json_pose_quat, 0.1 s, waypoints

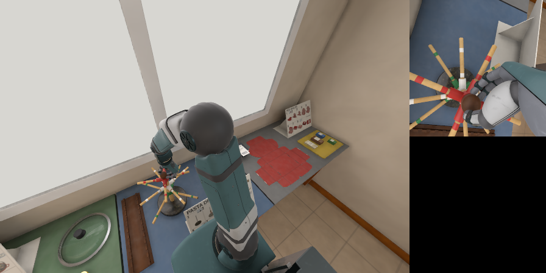R 469 129 333, 28 53 -80, -37 -71 -60, 29, tips 14 25 124, 24 69 125, 6 68 125. Base. Camera 12 133 966, 65 -35 -67, -48 -88 0
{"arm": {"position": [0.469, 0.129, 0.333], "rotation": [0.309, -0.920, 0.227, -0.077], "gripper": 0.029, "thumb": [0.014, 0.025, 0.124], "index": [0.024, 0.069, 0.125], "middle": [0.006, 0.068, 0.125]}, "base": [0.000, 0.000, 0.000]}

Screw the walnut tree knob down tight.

{"arm": {"position": [0.468, 0.132, 0.332], "rotation": [0.281, -0.839, 0.443, -0.147], "gripper": 0.014, "thumb": [0.017, 0.030, 0.124], "index": [0.024, 0.066, 0.124], "middle": [0.006, 0.067, 0.125]}}
